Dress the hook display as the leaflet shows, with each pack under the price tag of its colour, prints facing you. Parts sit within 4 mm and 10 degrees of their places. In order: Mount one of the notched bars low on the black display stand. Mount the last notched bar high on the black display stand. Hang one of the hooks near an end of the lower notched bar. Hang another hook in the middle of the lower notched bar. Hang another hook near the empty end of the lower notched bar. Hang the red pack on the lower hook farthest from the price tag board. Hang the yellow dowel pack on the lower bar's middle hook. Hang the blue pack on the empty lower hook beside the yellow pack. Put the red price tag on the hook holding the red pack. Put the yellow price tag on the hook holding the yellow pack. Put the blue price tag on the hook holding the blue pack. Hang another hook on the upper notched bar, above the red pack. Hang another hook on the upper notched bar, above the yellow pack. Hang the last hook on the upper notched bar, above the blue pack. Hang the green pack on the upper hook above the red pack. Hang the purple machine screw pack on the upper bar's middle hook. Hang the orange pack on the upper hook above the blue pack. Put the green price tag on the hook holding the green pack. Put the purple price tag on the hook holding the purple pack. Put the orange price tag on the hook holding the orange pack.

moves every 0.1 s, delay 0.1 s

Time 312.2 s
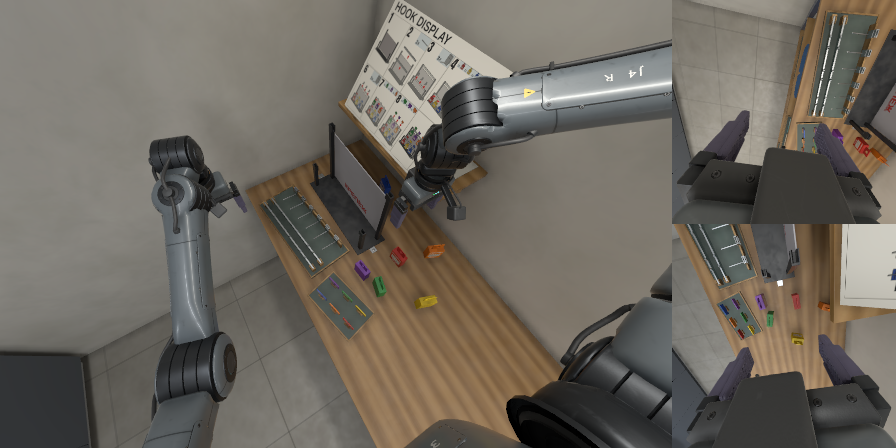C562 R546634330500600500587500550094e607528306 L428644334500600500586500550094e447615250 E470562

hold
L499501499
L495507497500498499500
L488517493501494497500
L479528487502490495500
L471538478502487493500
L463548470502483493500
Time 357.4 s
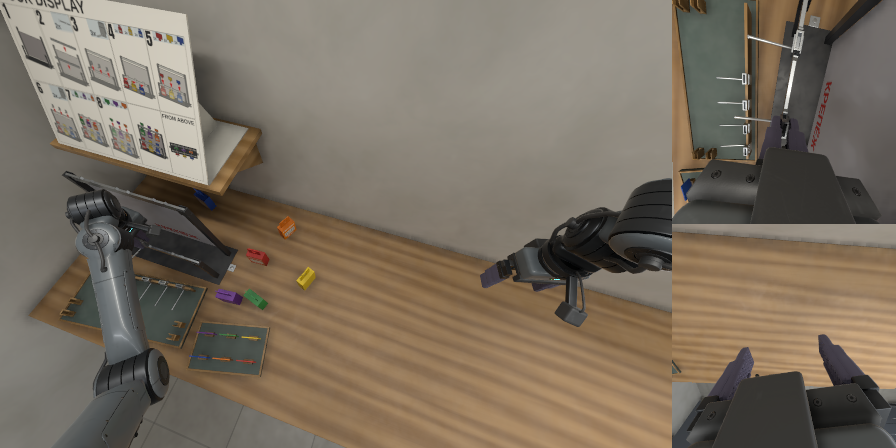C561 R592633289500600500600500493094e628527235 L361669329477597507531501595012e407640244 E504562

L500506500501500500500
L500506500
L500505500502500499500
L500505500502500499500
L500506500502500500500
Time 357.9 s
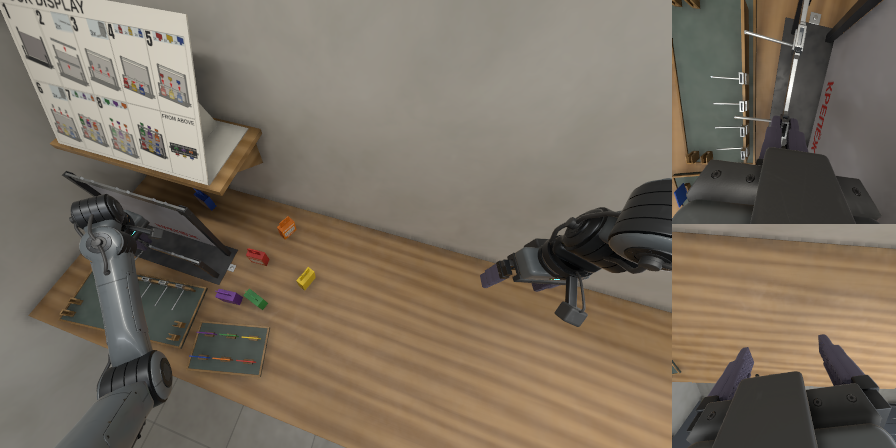C561 R592633289500600500600500493094e628527235 L361672328478597510531498595012e409641243 E504562

L500506500502500500500
L501504500502500499500
hold
hold
L500500500
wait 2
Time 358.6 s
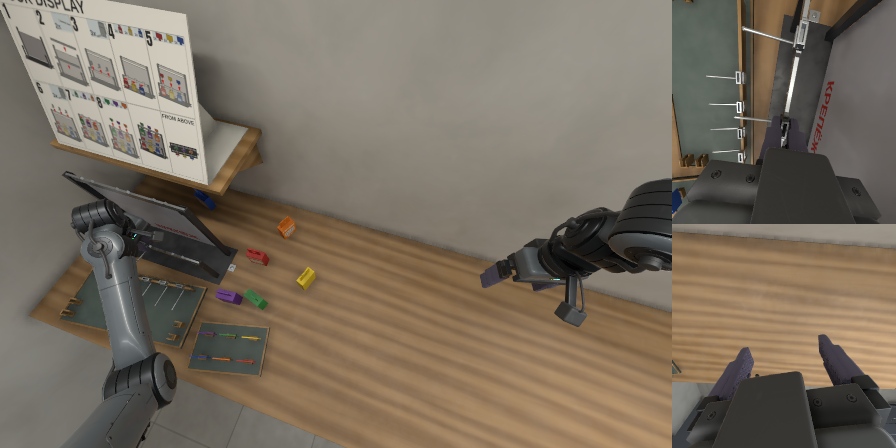C561 R592633289500600500600500493094e628527235 L361674328478597512531495595012e410642242 E504562

hold
hold
L501500500500500500514
hold
hold
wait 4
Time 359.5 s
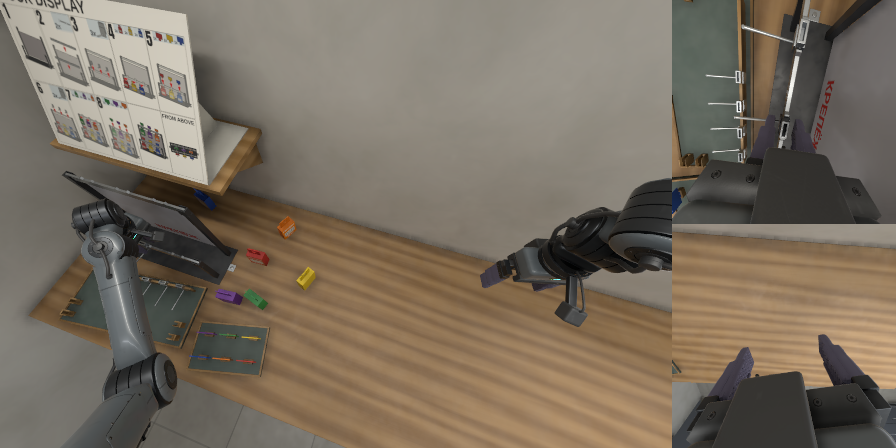C561 R592633289500600500600500493094e628527235 L361674328478597512531495595026e410642242 E504562

hold
L499495500
L499489500
L500483501
L501481498500500501500
L502481489500500505500
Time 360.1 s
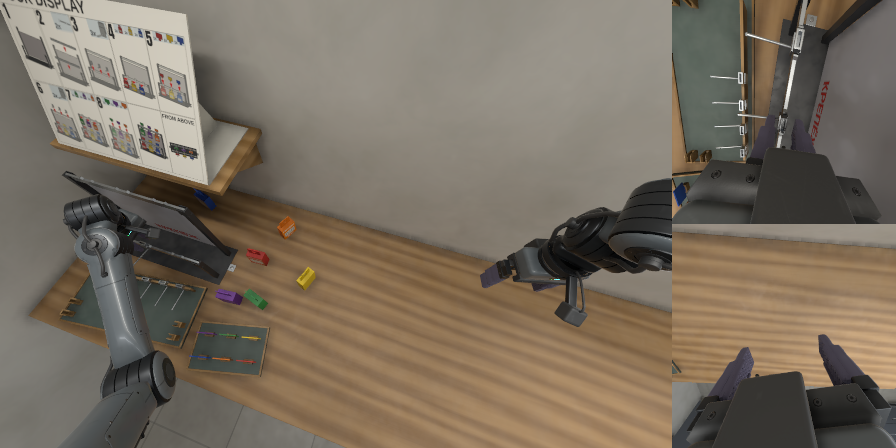C561 R592633289500600500600500493094e628527235 L361667328478597512531495595026e409641243 E504562

L506485477501499509500
L516500467501499511500
L525516463501498511500
L530528465500497509500
L531534470500496506500
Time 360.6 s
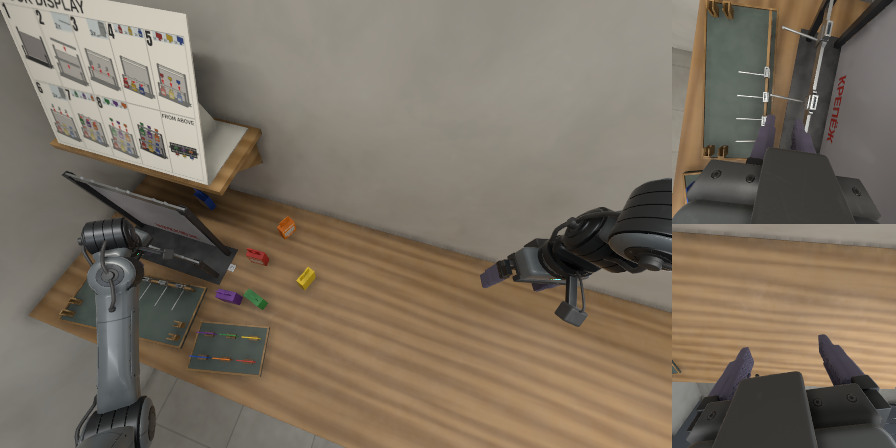C561 R592633289500600500600500493094e628527235 L371670312460591512529500596026e402645219 E504562

L528537476500495504500
L524538481500494502500
L516530488500495501500
L508520495501497501500
L503510499
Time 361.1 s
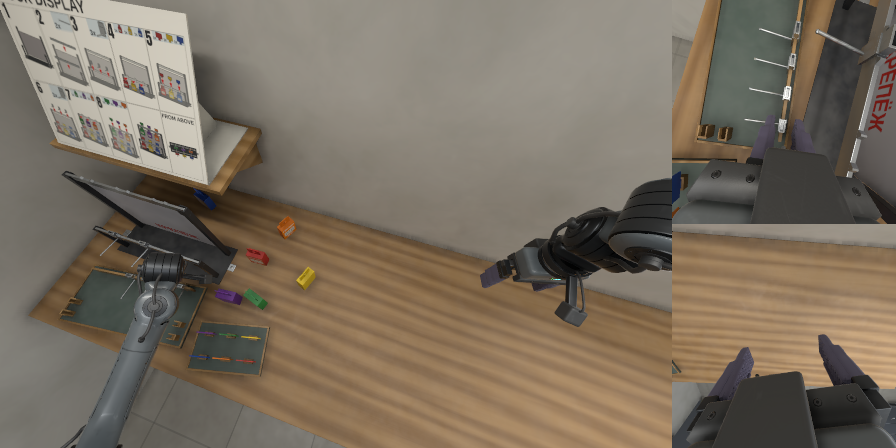C561 R592633289500600500600500493094e628527235 L382687303454588510520500598026e396642208 E504562

L501505500500500500500
hold
hold
hold
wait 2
L501508501
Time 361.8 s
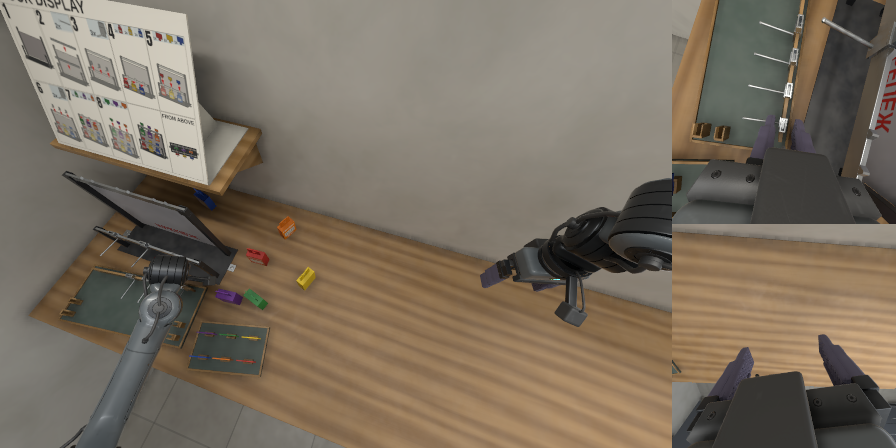C561 R592633289500600500600500493094e628527235 L382688303454588509520500598026e396642208 E504562

L501516501500501501500
L501519500
L500517500500500500500
L500510500
hold
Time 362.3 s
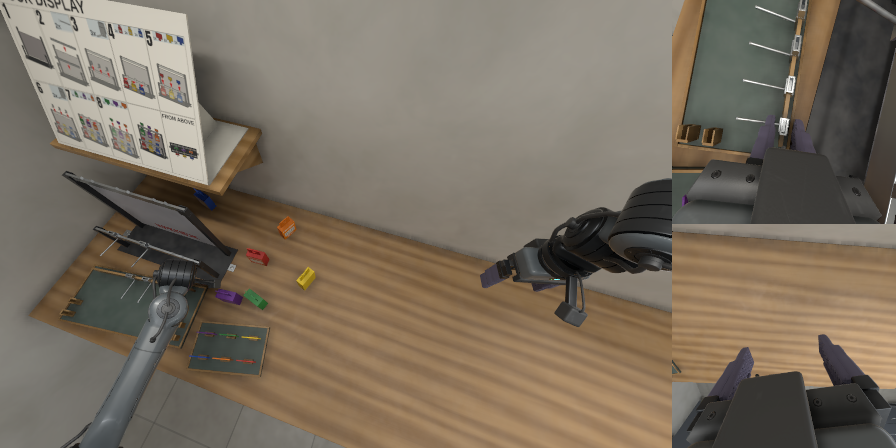C561 R592633289500600500600500493094e628527235 L382696303454588510521500598026e397642209 E504562

L500501500
L500501500500500500474
hold
hold
hold
hold
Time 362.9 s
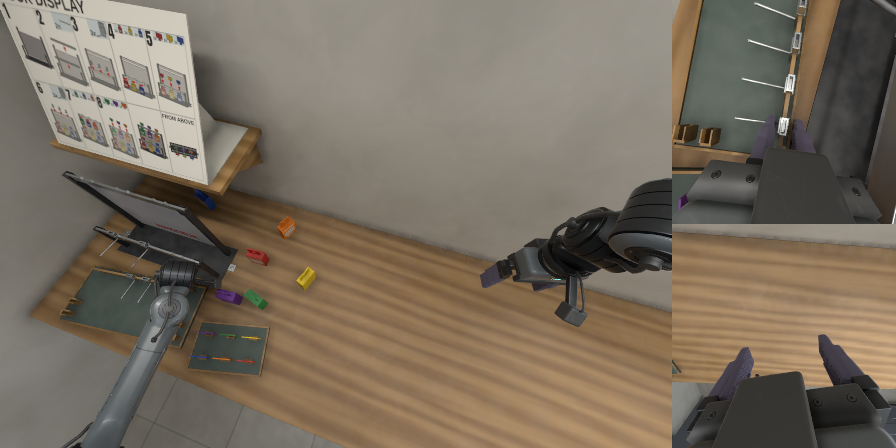C561 R592633289500600500600500493094e628527235 L382696303454588510521500598023e397642209 E504562

hold
hold
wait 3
L500492500
L500483500
L500477500
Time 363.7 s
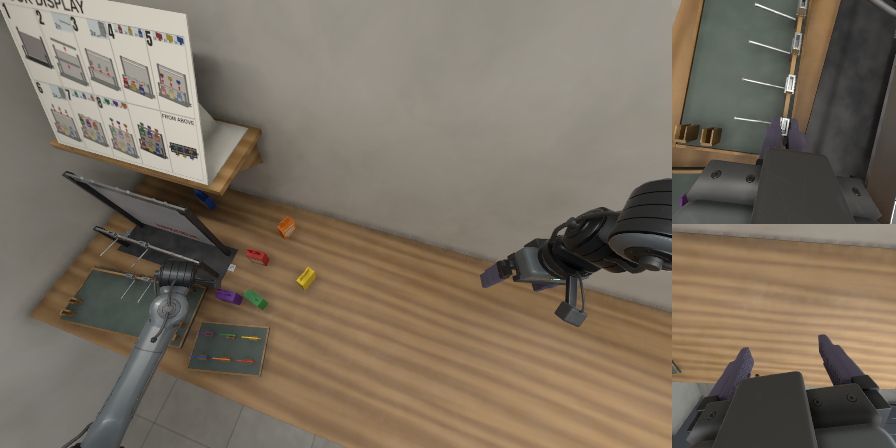C561 R592633289500600500600500493094e628527235 L382694303454588510521500598012e396642209 E504562

L500473501500501500500
L500464507501504501500
L502455515502507501500
L504452525501507501500
L507456532500506500500
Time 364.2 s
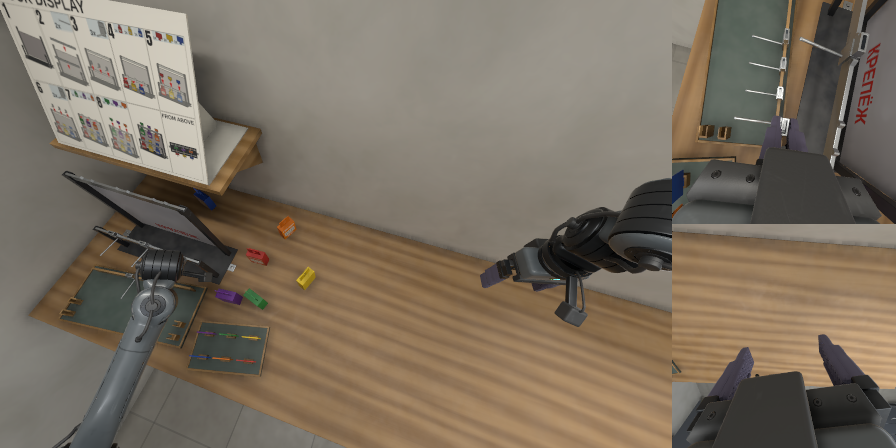C561 R592633289500600500600500493094e628527235 L383675308454588515528498596012e395641214 E504562

L508471530499503500500
L509489523498501499500
L507499513
L504501505
L501502501
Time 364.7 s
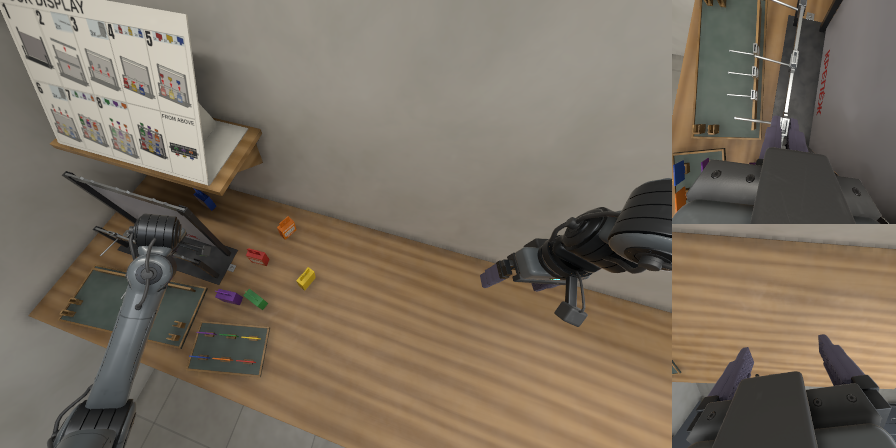C561 R592633289500600500600500493094e628527235 L387665320455588515532500595012e397641226 E504562

hold
hold
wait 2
L500501500
L500503500501500500500
L500505500
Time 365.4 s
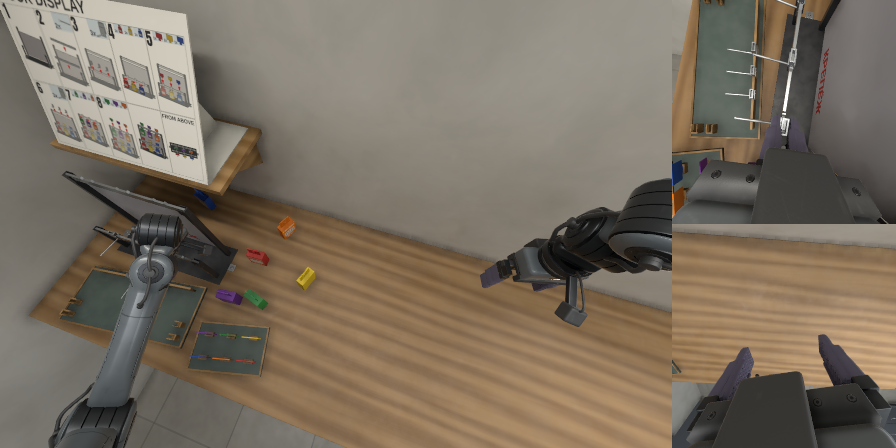C561 R592633289500600500600500493094e628527235 L387665320455588515532500595012e397641226 E504562

L500506500501499500500
L500506500
L500505500
L500505500
L500506500501500500500
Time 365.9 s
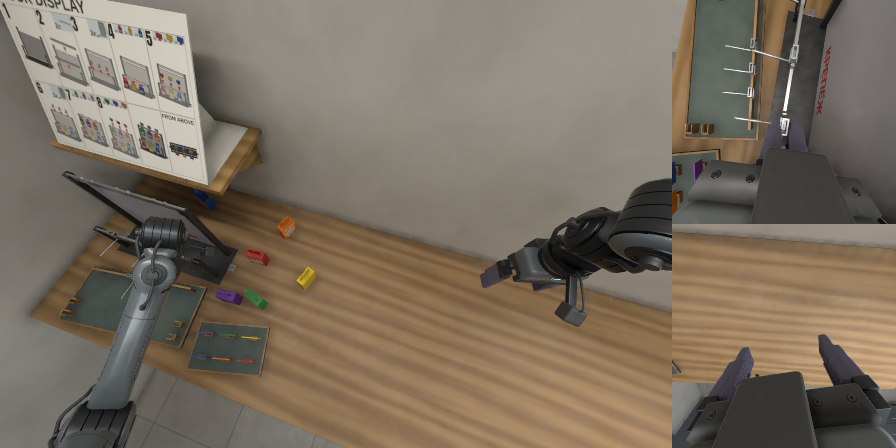C561 R592633289500600500600500493094e628527235 L387668320455588516531499595012e397641225 E504562

L500506500
L500506500502500499500
L500505500
L500505500502500499500
L500505500502500500500
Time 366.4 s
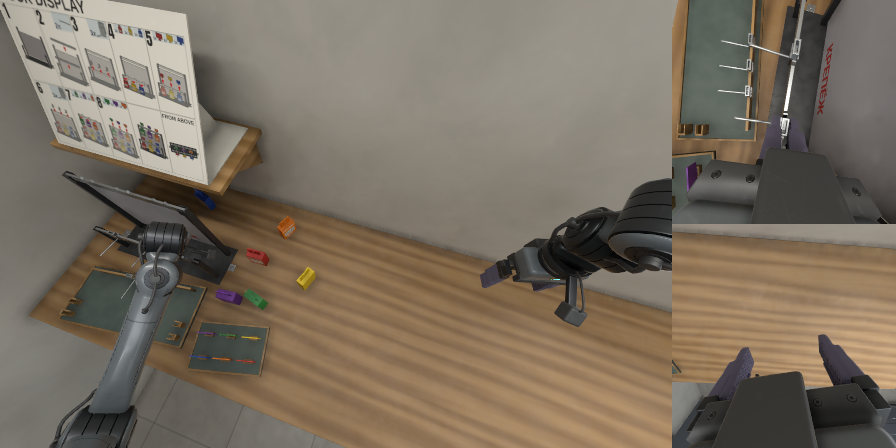C561 R592633289500600500600500493094e628527235 L387672320456588518531496595012e398642222 E504562

L500505500502500500500
L500503500
hold
hold
L500501500500500500514
hold
